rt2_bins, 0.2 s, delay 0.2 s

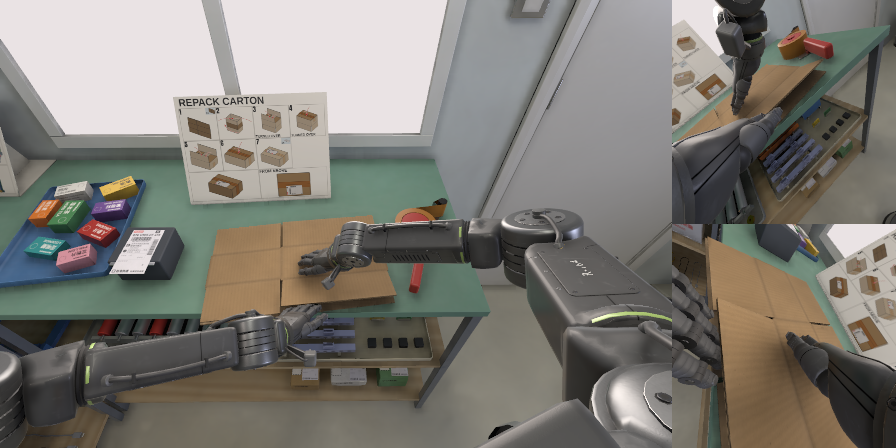R 533 -168 832, -14 -7 -99, 90 41 -16, 28, tips 46 87 62, 23 122 78, 3 133 80, -15 123 80, -34 103 72. L 401 -73 846, -19 -12 -98, -84 54 10, 24, tips 47 -87 62, 23 -120 82, 4 -126 88, -14 -121 83, -33 -103 71. Base. Head -21 46. Camera 127 -29 1488, 64 -25 -72, -36 -93 0

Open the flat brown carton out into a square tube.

0 128 128 128 128 128 128 215 128 128 128 128 126 131 128 126 129 128 128 128 128 128 128 135 135 122 128 128 128 176 128 128 128 128 128 128 128 128 128 128 128 128 128 128 128 128 128 128 128 128
